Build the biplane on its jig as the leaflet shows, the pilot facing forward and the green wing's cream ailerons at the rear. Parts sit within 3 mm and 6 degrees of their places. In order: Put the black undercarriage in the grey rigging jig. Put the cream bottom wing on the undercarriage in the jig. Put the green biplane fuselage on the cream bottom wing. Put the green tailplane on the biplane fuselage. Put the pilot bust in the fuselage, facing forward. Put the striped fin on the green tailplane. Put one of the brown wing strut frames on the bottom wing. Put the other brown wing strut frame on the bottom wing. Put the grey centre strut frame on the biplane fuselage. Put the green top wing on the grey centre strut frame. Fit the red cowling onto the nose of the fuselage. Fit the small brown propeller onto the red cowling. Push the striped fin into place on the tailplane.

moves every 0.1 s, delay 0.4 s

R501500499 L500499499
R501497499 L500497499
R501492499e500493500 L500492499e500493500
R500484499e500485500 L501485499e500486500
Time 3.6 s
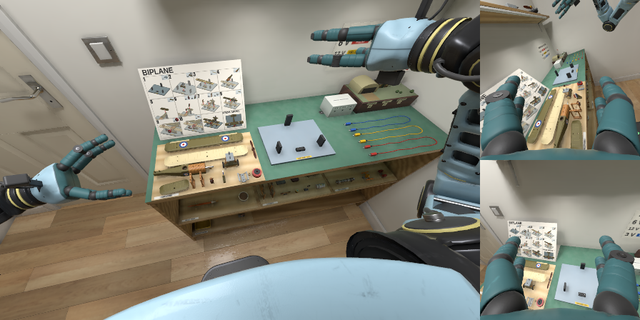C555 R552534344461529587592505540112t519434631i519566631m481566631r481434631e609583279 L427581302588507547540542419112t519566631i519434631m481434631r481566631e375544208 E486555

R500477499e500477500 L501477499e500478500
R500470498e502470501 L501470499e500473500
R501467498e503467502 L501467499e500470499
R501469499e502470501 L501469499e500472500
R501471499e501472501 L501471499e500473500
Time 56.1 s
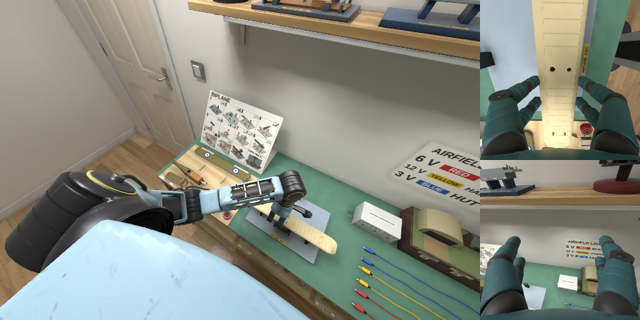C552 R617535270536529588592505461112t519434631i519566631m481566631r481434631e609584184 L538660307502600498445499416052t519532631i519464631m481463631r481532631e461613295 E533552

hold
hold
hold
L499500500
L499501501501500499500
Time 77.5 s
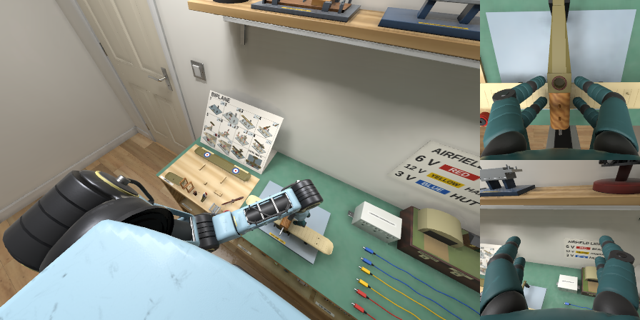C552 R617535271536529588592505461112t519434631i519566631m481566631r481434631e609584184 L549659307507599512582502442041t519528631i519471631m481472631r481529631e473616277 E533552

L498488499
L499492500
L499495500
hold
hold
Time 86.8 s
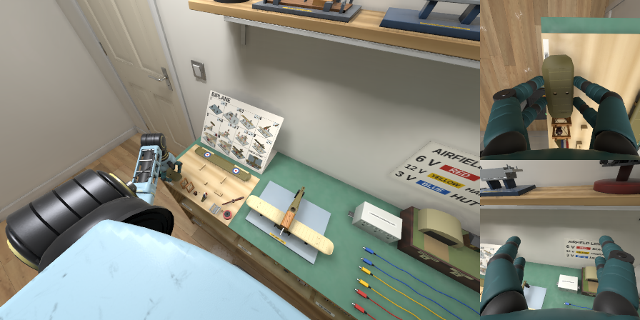C552 R618535271536529588592505461112t519434631i519566631m481566631r481434631e610584184 L420662359494600505561499580039t519525631i519470631m481473631r481528631e429614280 E533552

L531475493508522506500
L535483492508522504500e493498484
L538489492507523504500
L539494492506523503500
L539497492506523502500
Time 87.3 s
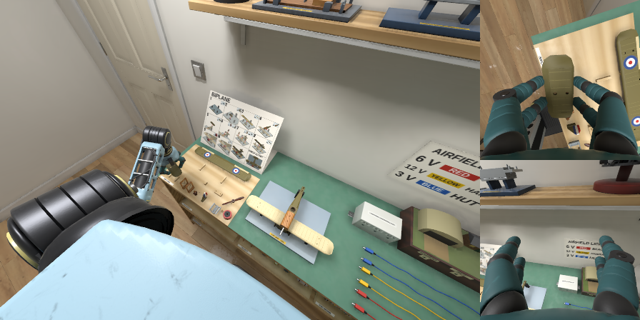C552 R618535271536529588592505461112t519434631i519566631m481566631r481434631e610584184 L428647357486597521582500557039t519525631i519470631m481473631r481528631e425614272 E533552

L538499492505523501500
L538500491505524500500
L537501492504524500500e493496494
L537501492504524499500e492496497
L537501493503524499500e492496501
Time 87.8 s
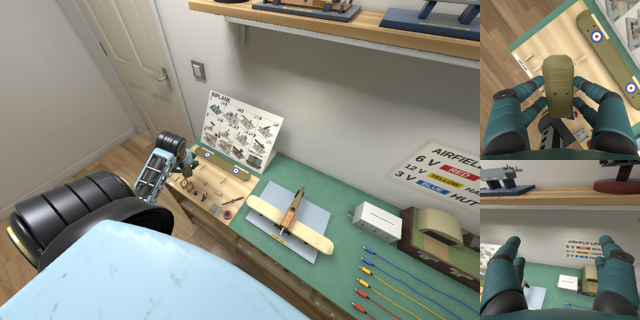C552 R618535271536529588592505461112t519434631i519566631m481566631r481434631e610584184 L445644354490593534596501526039t519525631i519470631m481473631r481528631e423613267 E533552

L537501492502524499500
L536500492502524499500
L536500493501524499500
L536500493501524499500
L535501494501524499500
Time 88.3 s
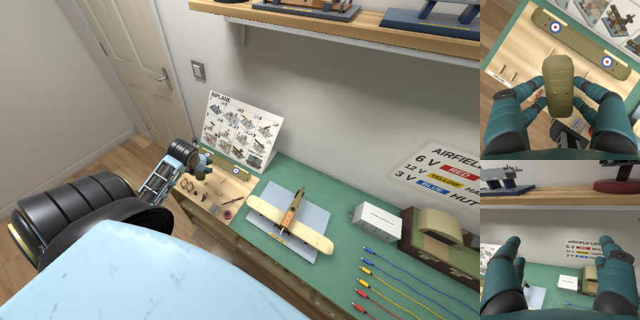C552 R618535271536529588592505461112t519434631i519566631m481566631r481434631e610584184 L462644351503591540600501491039t519525631i519470631m481473631r481528631e420611266 E533552

L535501494501525499500
L535500494500525499500
L536500493500525499500e500498521
L536500493499524499500e502498523
L535500494499524499500
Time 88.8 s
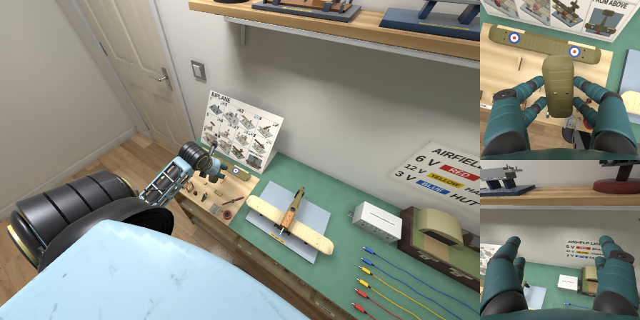C552 R618535271536529588592505461112t519434631i519566631m481566631r481434631e610584184 L478645348518591538590501457039t519525631i519470631m481473631r481528631e420611271 E533552

L535500494499524499500
L536500494499524500500
L536500494499524500500
L537499495499524501500
L537500494499524501500
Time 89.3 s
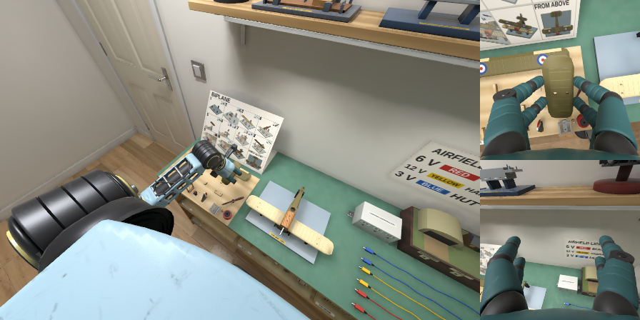C552 R618535271536529588592505461112t519434631i519566631m481566631r481434631e610584184 L494645345530591529569500427039t519525631i519470631m481473631r481528631e421610280 E533552

L537499494499524501500
L537499494499524502500
L538499494499524503500
L539500494499524504500
L539500494499524505500
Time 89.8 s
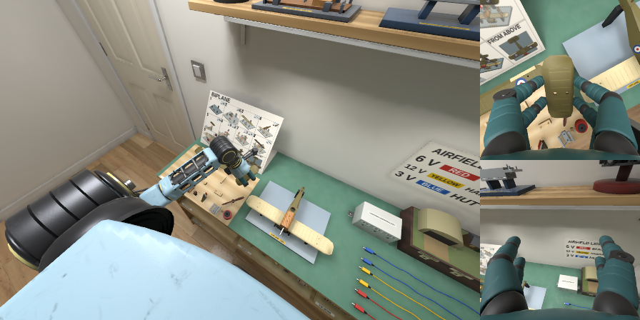C552 R618535271536529588592505461112t519434631i519566631m481566631r481434631e610584184 L511646342536592515539500408039t519525631i519470631m481473631r481528631e429611291 E533552

L539499494499523505500
L540499494500523506500
L540499493501523507500
L540499493501522509500
L540498493502522509500
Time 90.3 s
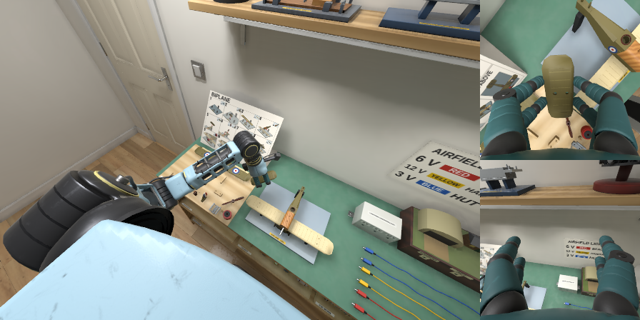C552 R617535270536529588592505461112t519434631i519566631m481566631r481434631e609584184 L527646340533595501504500400039t519525631i519470631m481473631r481528631e444610301 E533552

L541498492503521510500
L542499492504521510500
L542499492505520510500
L541500492505519509500
L537501493505517508500
